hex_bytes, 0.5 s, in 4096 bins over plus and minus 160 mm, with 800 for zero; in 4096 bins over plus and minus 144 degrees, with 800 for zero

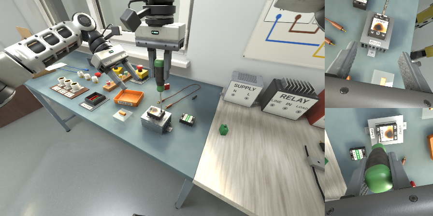R -6 155 322, 0 100 0, -92 0 39, 29. L -117 213 381, 60 74 -29, -44 0 -90, 64. Base. Head 6 42. Camera 397, 0 67 74, 100 0 0

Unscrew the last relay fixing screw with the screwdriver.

80D7E97FE7FC7FE488D3F8008008008008008006B4800800800800800
